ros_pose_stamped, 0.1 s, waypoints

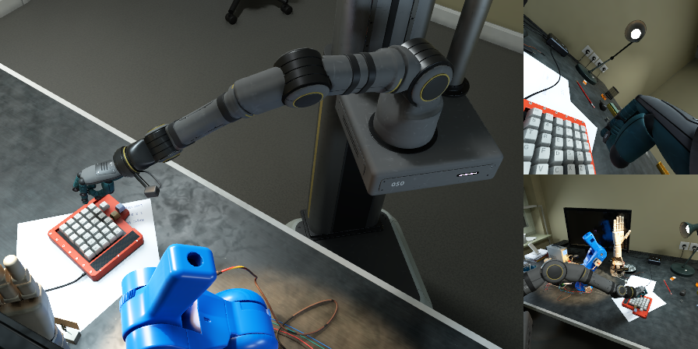R 86 -693 837, 2 -45 -89, 4 -89 45, 0, tips 18 37 68, 14 40 105, 5 37 63. Camera 839 -455 1753, -63 11 -77, 17 98 0
pose: {position: {x: 0.0855, y: -0.6928, z: 0.8366}, orientation: {x: 0.973, y: 0.020, z: 0.004, w: 0.232}}
gripper: {position: 0.0000}
thumb: {thumb_x: 0.0181, thumb_y: 0.0368, thumb_z: 0.0677}
index: {index_x: 0.0144, index_y: 0.0404, index_z: 0.1046}
middle: {middle_x: 0.0053, middle_y: 0.0366, middle_z: 0.0627}

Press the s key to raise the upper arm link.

pose: {position: {x: 0.0934, y: -0.6873, z: 0.8039}, orientation: {x: 0.972, y: 0.019, z: 0.007, w: 0.232}}
thumb: {thumb_x: 0.0189, thumb_y: 0.0376, thumb_z: 0.0676}
index: {index_x: 0.0139, index_y: 0.0407, index_z: 0.1042}
middle: {middle_x: 0.0053, middle_y: 0.0366, middle_z: 0.0626}
